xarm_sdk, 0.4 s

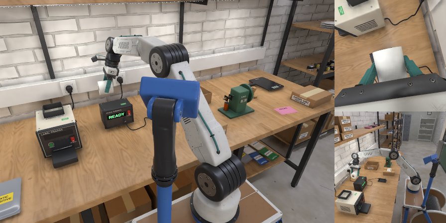R 953 161 212, 4 33 -94, 100 -9 1, 70. Camera -138 375 699, 76 -41 -51, -47 -88 1
arm.set_servo_cartesian([952.6, 161.5, 211.8, 179.4, -19.7, 85.2])
arm.set_gripper_position(540)

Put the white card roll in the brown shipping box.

arm.set_servo_cartesian([955.0, 58.7, 213.0, 177.9, -18.7, 73.0])
arm.set_gripper_position(463)
